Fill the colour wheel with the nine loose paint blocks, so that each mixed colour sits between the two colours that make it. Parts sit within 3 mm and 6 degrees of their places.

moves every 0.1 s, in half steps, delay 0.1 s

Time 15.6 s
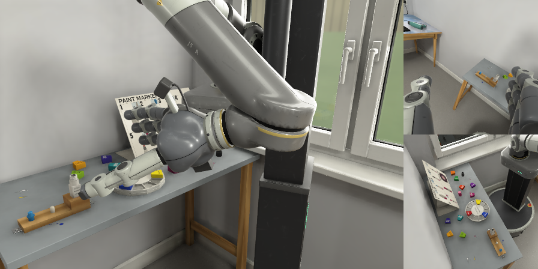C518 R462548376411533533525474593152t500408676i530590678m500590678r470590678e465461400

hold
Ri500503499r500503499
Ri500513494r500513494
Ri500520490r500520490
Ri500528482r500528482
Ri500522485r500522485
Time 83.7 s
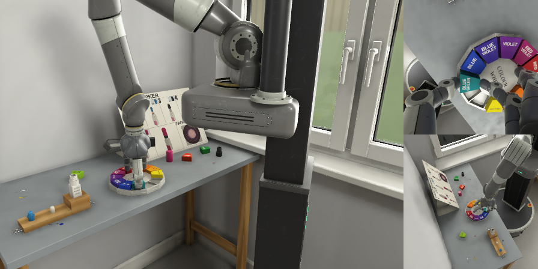C518 R443620497498599510475490596037t500467676i530595676m500527678r470595676e438458460

R500512500
R499508502
hold
R500500500
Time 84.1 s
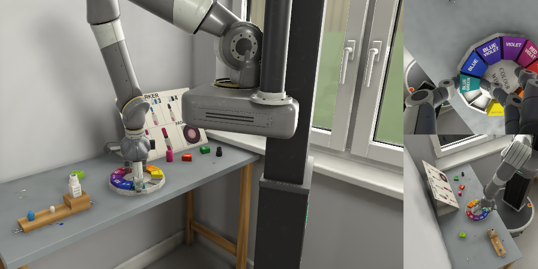C518 R443622497498599510474490596037t500467676i530595676m500527678r470595676e438459460

hold
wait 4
Rt500506499m500492498
Rt500501500m500498500
Rt500499500m500501500
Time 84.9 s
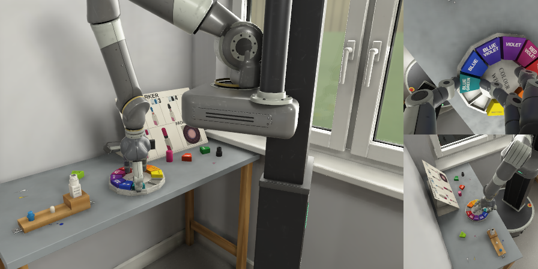C518 R443622497498599510475490596037t500467676i530595676m500528678r470595676e438459460

Rt500497500m500502500
Rt500496500m500503500
Rt500496500m500503500
Rt500496500
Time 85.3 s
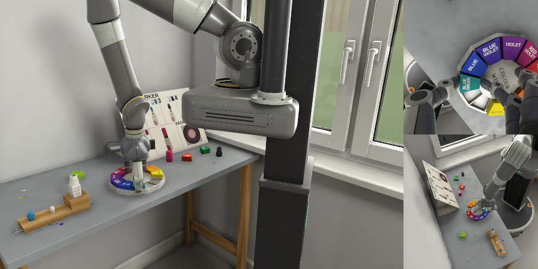C518 R443622497497599510475490596041t500465676i530595676m500530678r470595676e438459460

Rt500496500
Rt500498500
Rt500501500i500507497m500502500r500507497
R501492503t500497500i500518490m500506500r500518490
R505470507500502500500i500520489m500506500r500520488
R513456521501504503500i500518488m500505500r500518488
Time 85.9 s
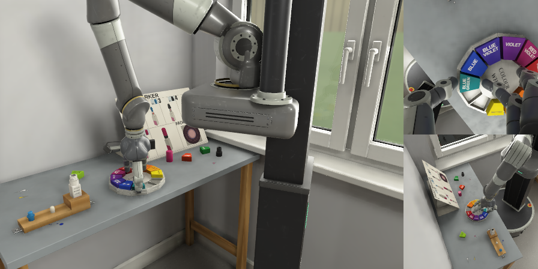C518 R443620497498599510475490596051t500461676i530605671m500535678r470605671e439456462

R530464552503508506500i500514490r500514490
R545478577507512508500i500510492r500510492e495508504
R553488588507514511500e481528505
R554490591509516512500r500502498
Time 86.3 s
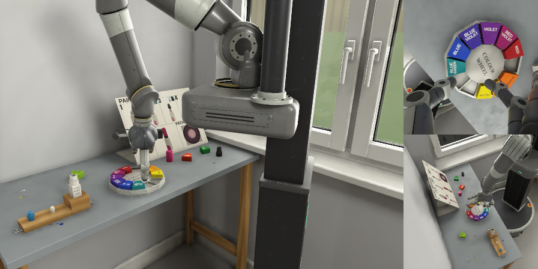C518 R450613510493599514482485597056t500459676i530623659m500539678r470623659e440456464

R554492594509516512500i500501499r500505496
R556496595506514510500r500505496e490530573
R556498595501514505500e500522588
R554498594497516501500i500502498e514510596
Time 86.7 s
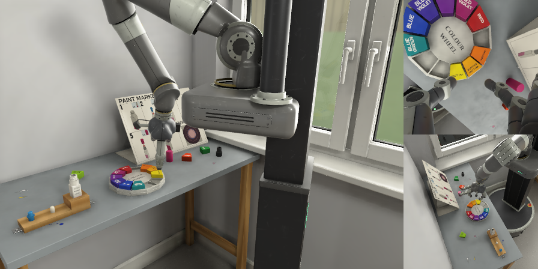C518 R463612531487597519495480598057t500459676i530623658m500539678r470625657e438461480

R552500595495516497500i500502498e525502600
R551502592493516492500e534498596
R549502591491516488500e538498589
R546504584491514488500i500503497e535506576
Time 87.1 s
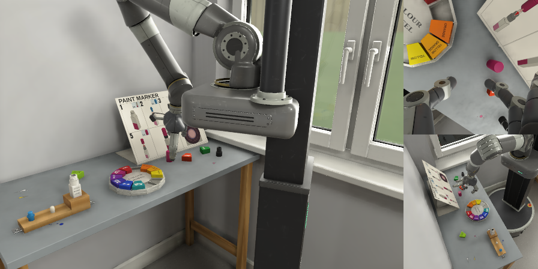C518 R474612552493599516506485599057t500459676i530623659m500539678r470623658e445461502

R542504575494512490500e524516558
R534506561495510493500e513522542
R525510545496508495500
R515512530499506497500
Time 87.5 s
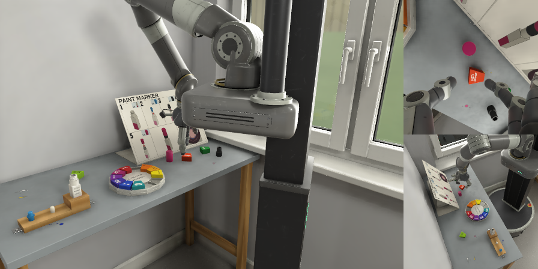C518 R483614567501599510514490598057t500459676i530623659m500539678r470623658e449466513

R508506514
hold
hold
hold
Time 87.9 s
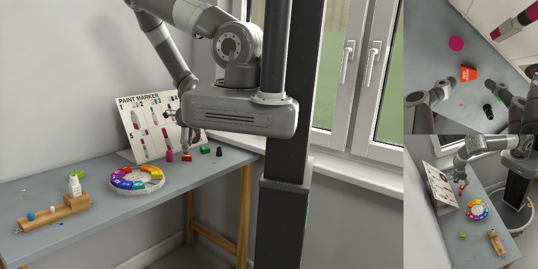C518 R485615570502599510516490598057t500459676i530622659m500539678r470623658e449467514

R497514501t500501500i500502498m500498500r500501499
R496528502t500504500i500501499m500494499r500499500
R497536501t500503500i500502498m500497500r500501499
R497534501t500503500m500496499
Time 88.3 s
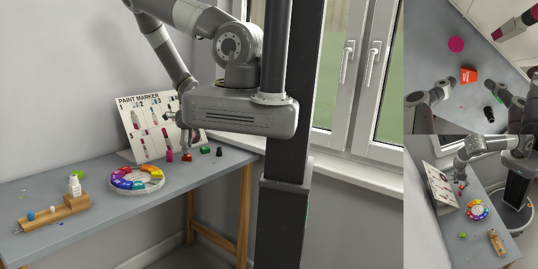C518 R484619570502599510516490598052t500460676i530622660m500536678r470621660e449471516

R500528500t500507499i500500499m500491498r500501499
R500518500t500501500i500503497m500498500r500504497
R500508500t500504499i500502498m500494499r500502498
Rt500504500i500506495m500498501r500504496
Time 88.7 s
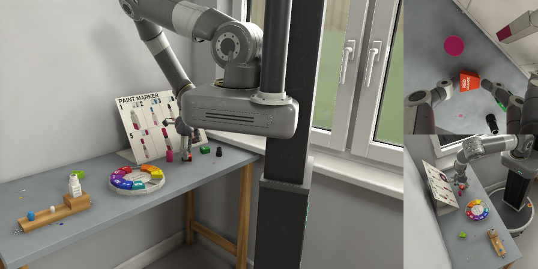C518 R484625570502599510516490598043t500464675i530619662m500531677r470621660e448474518

R500500500m500497501
Rm500497501
Rt500501500i500502498m500497499
Rt500504499i500498502m500491497r500495505
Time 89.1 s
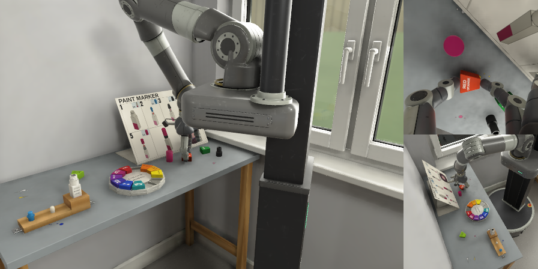C518 R484625570502599511516489598039t500467675i530624658m500529678r470624657e448474518

Rt500508498i500493506m500486495r500493506
R500496500i500491508m500487496r500493506
R500474500t500509498i500490508m500487497r500490508
R497452498500496500500i500491506r500493505e500464477
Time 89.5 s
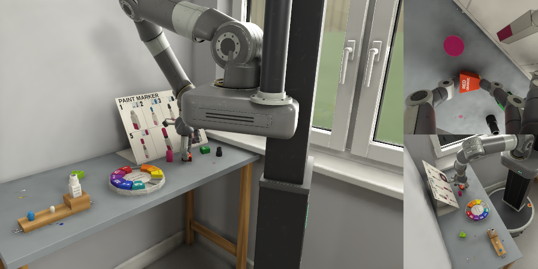C518 R484624570502599510516489598037t500467675i530617664m500527677r470615665e449472517

R489438491501474498500t500510498i500494504r500495503
R478438483503452499500r500497502
R470450476504440500500t500509498i500494504m500487496
R469466473509436501500e489472452
